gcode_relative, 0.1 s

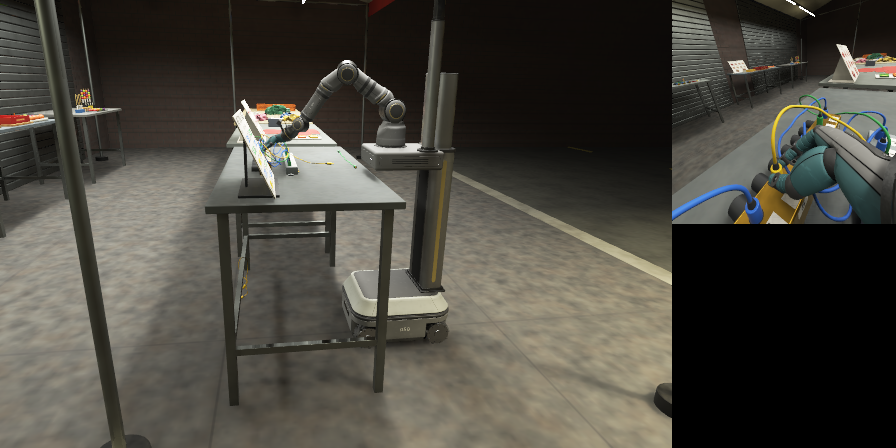R 635 -139 906, 72 22 -66, 25 -97 -5, 0, tips 12 31 104, 14 49 105, 5 38 53. Base. Camera 621 1943 1203, -15 -94 -31, -99 15 2

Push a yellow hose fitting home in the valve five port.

G91 G1 X0.1 Y-0.7 Z-1.2 A-0.1 B0.3 C0.0 S0.0
